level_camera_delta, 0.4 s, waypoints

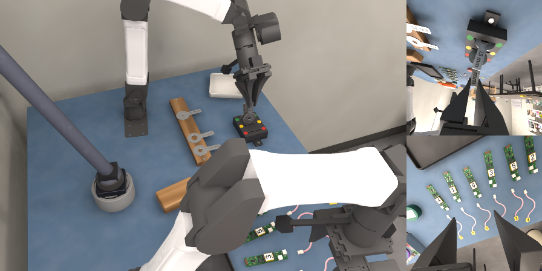R 215 619 289, -1 100 2, -13 -2 99, 75. L 132 633 748, 23 72 -65, 94 3 35, 14. Camera 740, 0 71 70, 100 0 0

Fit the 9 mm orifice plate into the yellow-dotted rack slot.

R500500500 L503514497500499500490
